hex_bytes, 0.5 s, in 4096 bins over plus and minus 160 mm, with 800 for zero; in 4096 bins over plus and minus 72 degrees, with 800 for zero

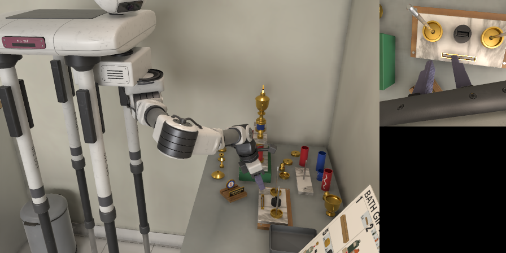R 238 768 1092, 35 94 4, 14 0 -99, 31. Base. Camera 856, -1 44 90, 100 3 0

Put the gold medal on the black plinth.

59A53567285A68C680CAA800800800
